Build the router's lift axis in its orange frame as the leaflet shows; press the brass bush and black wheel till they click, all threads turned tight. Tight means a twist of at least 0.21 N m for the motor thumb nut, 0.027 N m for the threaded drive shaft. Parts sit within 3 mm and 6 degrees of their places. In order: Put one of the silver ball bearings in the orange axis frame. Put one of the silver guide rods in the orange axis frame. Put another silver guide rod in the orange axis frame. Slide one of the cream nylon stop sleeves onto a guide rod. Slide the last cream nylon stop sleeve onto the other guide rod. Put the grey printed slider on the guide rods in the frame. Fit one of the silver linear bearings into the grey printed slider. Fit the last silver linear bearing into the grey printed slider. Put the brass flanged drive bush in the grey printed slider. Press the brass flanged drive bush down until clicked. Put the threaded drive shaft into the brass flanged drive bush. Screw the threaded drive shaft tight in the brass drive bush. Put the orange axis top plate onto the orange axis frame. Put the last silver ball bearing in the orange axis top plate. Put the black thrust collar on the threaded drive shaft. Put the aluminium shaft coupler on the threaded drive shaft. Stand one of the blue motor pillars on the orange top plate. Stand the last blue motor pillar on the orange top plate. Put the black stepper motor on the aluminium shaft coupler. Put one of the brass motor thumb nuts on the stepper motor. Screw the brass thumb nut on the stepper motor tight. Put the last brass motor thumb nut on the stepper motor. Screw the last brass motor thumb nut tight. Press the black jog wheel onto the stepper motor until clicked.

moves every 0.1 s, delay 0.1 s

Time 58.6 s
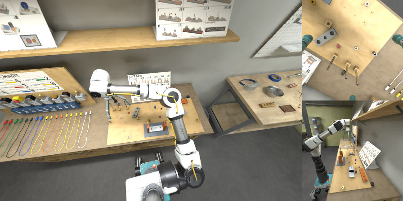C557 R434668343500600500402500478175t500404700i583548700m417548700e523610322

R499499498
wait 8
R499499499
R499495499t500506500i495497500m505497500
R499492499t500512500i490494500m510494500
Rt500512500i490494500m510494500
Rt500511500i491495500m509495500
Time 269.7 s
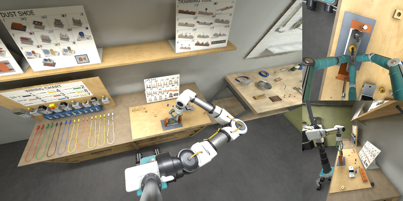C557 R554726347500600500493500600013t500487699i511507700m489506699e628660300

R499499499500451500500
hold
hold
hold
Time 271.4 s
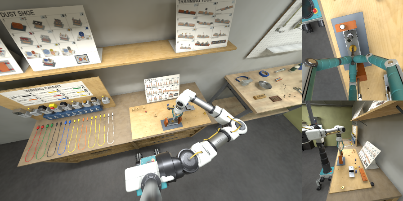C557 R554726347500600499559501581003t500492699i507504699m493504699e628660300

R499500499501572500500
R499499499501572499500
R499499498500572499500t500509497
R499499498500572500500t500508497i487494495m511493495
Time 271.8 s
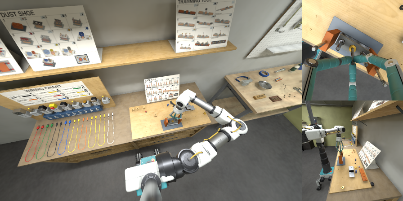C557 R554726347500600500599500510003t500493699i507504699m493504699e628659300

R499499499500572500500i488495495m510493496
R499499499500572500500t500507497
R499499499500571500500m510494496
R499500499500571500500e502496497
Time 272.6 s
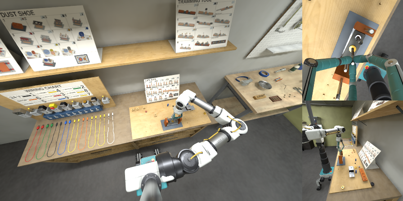C557 R554727347500600500501500400003t500492699i507504699m493504699e628659300

R499499499500572500500
R499499499500572500500
R499499498500572499500
R498499498500572499500
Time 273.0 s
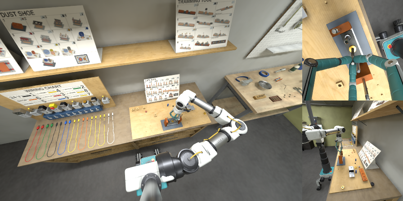C557 R554727347500600500426500432003t500492699i507504699m493504699e628660300

R498499499500572499500
R499499499500572500500e502496497
R499499499500568500500
R499499498501548500500
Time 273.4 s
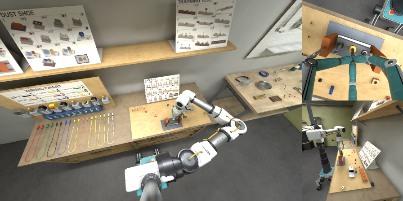C557 R553728347500600500400500509003t500492699i507504699m493504699e628660300

R499499498500526500500
R499499498500510500500
R499498499
hold
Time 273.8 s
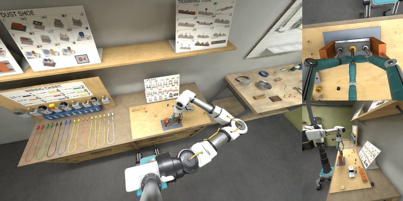C557 R553728347500600500409500540003t500492699i507504699m493504699e628659300

hold
R499498498500498500500t500505498i493497497m506496497
R499498498500493500500t500500499i499500500m500500501
R499498498500475500500t500499500i501500500m499500500
R499498499500456500500t500498500i501501500m499501500
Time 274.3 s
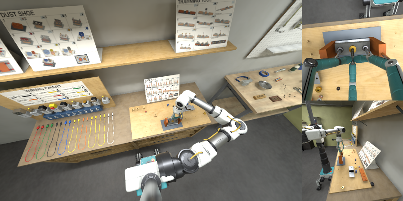C557 R553728347500600500408500538004t500492699i508504699m493504699e628659300

R499498499500440500500t500498500i502501499m499501499
R499498499501433500500t500498500i502501500m499501500
R499499499501430500500m499501500
R499499498500429500500t500499500i502501500m498501500
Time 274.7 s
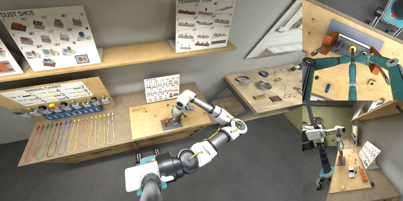C557 R553727347500600500402500480009t500489699i510505699m491505699e628660300

R499499499500428500500t500498500i501501500
R499499499500428500500t500498501
R499499499500428500500e502497497
R499499498500428500500
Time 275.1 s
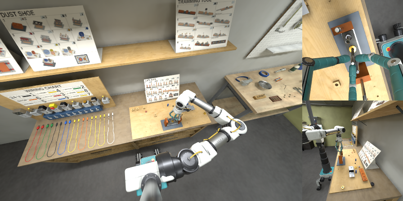C557 R554727347500600500448500414013t500487699i511506699m489506699e628660300

R499498499500428500500
R499499498500428500500
R499499499500428500500
R499499498500428500500
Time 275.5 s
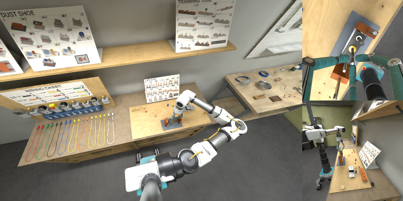C557 R554727347500600500529500404013t500486700i511507699m489506699e628660300

R499498499500428501500
R499498499500428501500
R499499499500428500500e502498497
R499499498500428500500
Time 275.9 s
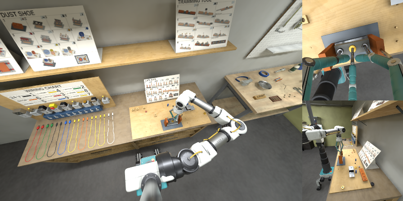C557 R554727347500600500590500457013t500486700i511507699m489506699e628660300

R498499499500428500500
R499498499500428501500
R499499499500428500500
R499499499500429500500
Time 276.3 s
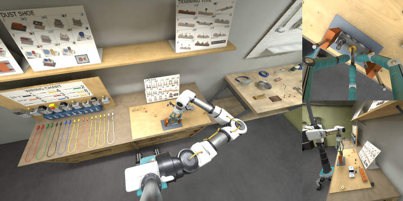C557 R553728347500600500592500538013t500486700i511507699m489506699e628660300

R499499498500428500500
R499499498500428500500e503496496
R499499498500428500500
R499498499500428500500
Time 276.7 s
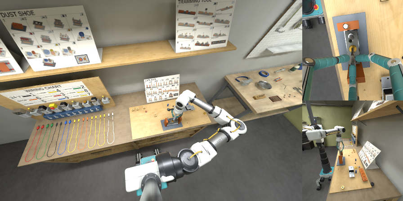C557 R554728347500600500534500594013t500486700i511507699m489506699e628660300

R499499499500428500500
R499498499500432500500
R499499499500452500500
R499499498500474500500
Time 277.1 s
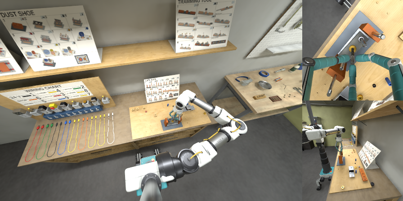C557 R554728347500600500454500589013t500486700i511507699m489506699e628660300

hold
R499499499500497500500
hold
hold
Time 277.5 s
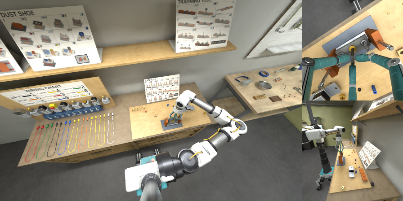C557 R553728347500600500435500576013t500486700i511507699m489506699e628660300

hold
R499498498500502500500t500505500i496498501m503498501
R499498498500507500500
R499499499500525500500t500501500i499499500m501500500
R499499499500545500500t500506498i493496497m507496497
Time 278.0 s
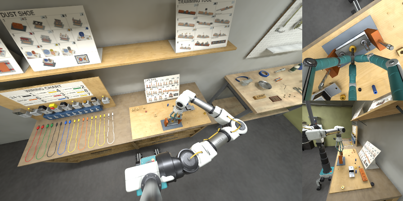C557 R554727347500600500436500577007t500490700i509505700m491505700e628660300

R499500499500562500500t500501500i499499499m502499500
R499499499500570500500i498499500m501499500
R499499499500573499500t500504498i493497497m506496497e502497498
R499500498500574499500t500509496i487494495m511493495
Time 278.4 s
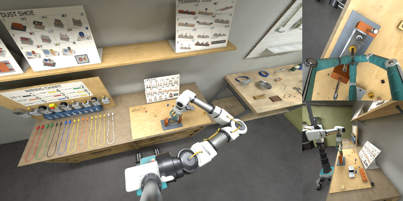C557 R554728347500600500492500600006t500491700i509504700m492505700e628660300

R499500499500574500500t500508497i489495496m509494496
R499500498500574500500t500509497i487494495m510493495
R499499498501574500500i486494495m512492495
R499499498500574500500t500509497
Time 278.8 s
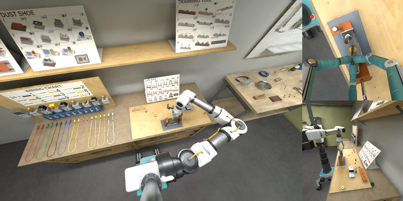C557 R554728347500600499570501571003t500492699i507503699m493505699e628660300

R499499499500574500500
R499499499500574500500i486494494
R499499499500574499500e503497497
R499499498500574499500
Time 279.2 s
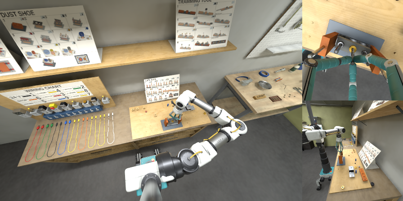C557 R553728347499600500600501493003t500492699i507503699m493504699e628660300

R499499498500574499500
R499500498500574500500
R499499499501574500500
R499499499501572500500
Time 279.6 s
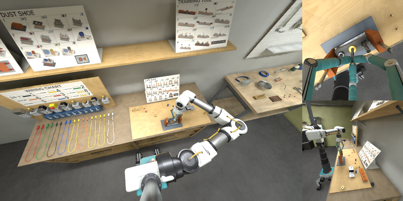C557 R554729347500600500560500420003t500492699i507503699m493504699e628660300

R499499499500558500500
R499499499500543500500
R499499499500532500500
R499499499500527499500
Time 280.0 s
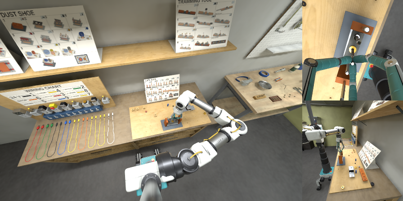C557 R554729347499600500494500400003t500492699i507503699m493504699e628660299

R499499499500525499500m512491494
R499499499500525500500
R499498498500525500500
R499498498500525500500
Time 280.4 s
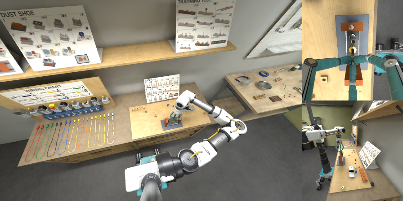C557 R554729347500600500463500407003t500492699i507503699m493504699e628661300

R499498498500525500500
R499498499500524500500e502496497
R499498499500519500500
R499498499500514500500
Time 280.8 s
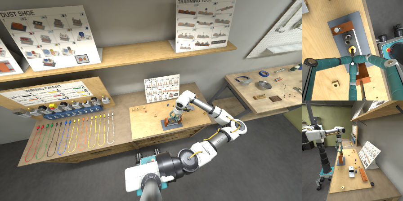C557 R554729347500600500438500421003t500492699i507503699m494505699e628660300

R499498499500511500500
R499498499500509500500
R499498498500508500500t500506498i489499496m506491496
R498498498500509500500
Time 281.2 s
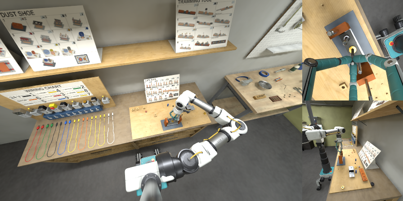C557 R554729347500600500427500432003t500492699i507502699m494505699e628660300

R498498498500514500500
R499499499500519500500
R499499499500523500500
R499498499500524499500
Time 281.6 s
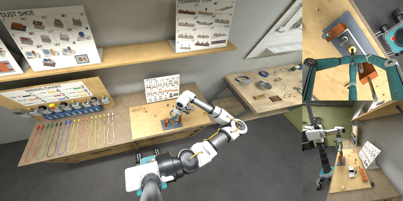C557 R553729347500600500418500443003t500492699i507503699m493505699e628660300

R499498499500525499500
R499498499500524500500
R499498498500520500500t500507498i488499496m508490496
R499498498501514500500
